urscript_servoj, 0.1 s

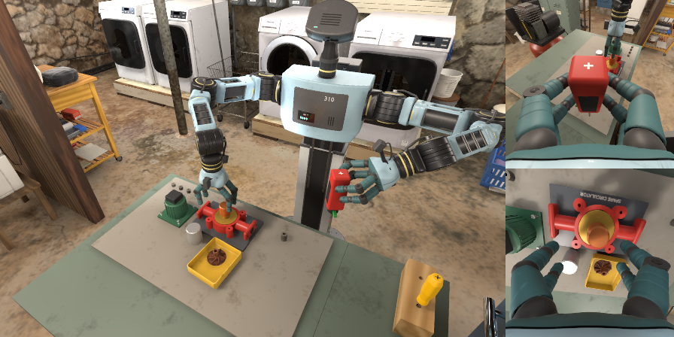R joints 102 34 -103 78 -79 86 126, 555 -184 138, 0 0 -100, -10 99 0, 84, tips 19 -50 131, 19 50 131, -19 50 131, -19 -50 132. L joints 107 76 -98 109 -42 45 -138, 515 172 297, 38 -81 -44, -91 -42 -1, 35, tips 19 24 130, 19 -27 131, -19 -27 131, -19 24 131. Torso joints 725. Base. Camera 1096 223 766, -71 -36 -60, -44 90 -2
servoj([1.7744, 0.5983, -1.7974, 1.3574, -1.3829, 1.4973, 2.2024]) # right
rq_move(63) # right
set_thumb([0.019, -0.050, 0.131]) # right
set_index([0.019, 0.050, 0.131]) # right
set_middle([-0.019, 0.050, 0.131]) # right
set_ring([-0.019, -0.050, 0.132]) # right
servoj([1.8717, 1.3193, -1.7167, 1.9066, -0.7246, 0.7791, -2.4094]) # left
rq_move(176) # left
set_thumb([0.019, 0.024, 0.130]) # left
set_index([0.019, -0.027, 0.131]) # left
set_middle([-0.019, -0.027, 0.131]) # left
set_ring([-0.019, 0.024, 0.131]) # left
set_torso([0.725])
set_base([0.000, 0.000, 0.0000])

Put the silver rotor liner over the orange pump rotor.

servoj([1.7267, 0.4882, -1.7938, 1.0314, -1.3759, 1.5136, 2.0527]) # right
rq_move(60) # right
set_index([0.019, 0.052, 0.131]) # right
set_middle([-0.019, 0.051, 0.131]) # right
set_ring([-0.019, -0.051, 0.131]) # right
servoj([1.8723, 1.3200, -1.7157, 1.9066, -0.7234, 0.7803, -2.4098]) # left
rq_move(210) # left
set_thumb([0.019, -0.007, 0.116]) # left
set_index([0.018, 0.020, 0.103]) # left
set_middle([-0.020, 0.020, 0.103]) # left
set_ring([-0.020, -0.020, 0.104]) # left
set_base([0.000, 0.000, -0.0002])
